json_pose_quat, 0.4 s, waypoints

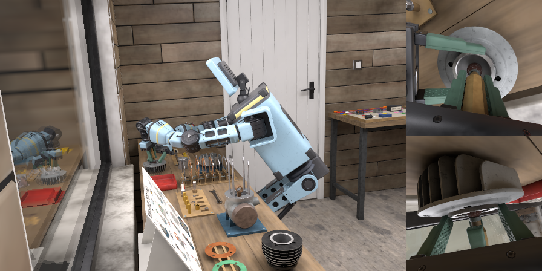R 672 117 61, 29 80 -53, -94 35 0, 68. L 678 128 80, -8 -23 -97, 35 90 -24, 25. Base. Camera 50 2115 672, 16 -96 -23, -99 -15 -6
{"right": {"position": [0.672, 0.117, 0.061], "rotation": [0.400, -0.499, 0.717, 0.279], "gripper": 0.068}, "left": {"position": [0.678, 0.128, 0.080], "rotation": [0.019, -0.183, -0.976, 0.119], "gripper": 0.025}, "base": [0.000, 0.000, 0.000]}

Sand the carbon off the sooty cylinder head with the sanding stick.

{"right": {"position": [0.673, 0.116, 0.048], "rotation": [0.385, -0.503, 0.726, 0.268], "gripper": 0.059}, "left": {"position": [0.679, 0.128, 0.096], "rotation": [0.019, -0.183, -0.976, 0.118], "gripper": 0.000}, "base": [0.000, 0.000, -0.001]}
